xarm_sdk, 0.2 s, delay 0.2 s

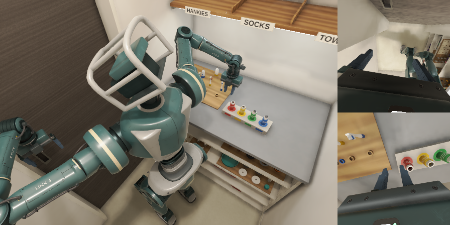R 13 -545 136, 0 0 -100, -99 -11 0, 32. L 311 402 251, 0 0 -100, 0 -100 0, 110. Base. Camera -375 241 943, 51 -40 -76, -69 -72 -9
right.set_servo_cartesian([13.0, -544.7, 135.9, 179.9, -0.3, -83.9])
right.set_gripper_position(251)
left.set_servo_cartesian([311.3, 402.1, 251.1, -180.0, -0.1, 0.1])
left.set_gripper_position(850)
base.move(0.0, 0.0, 0.0)

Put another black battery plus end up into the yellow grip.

right.set_servo_cartesian([115.5, -546.8, 124.3, 180.2, -0.2, -83.9])
left.set_servo_cartesian([311.3, 401.9, 251.0, -180.0, -0.1, 0.1])
base.move(-0.2, 0.1, 0.0)
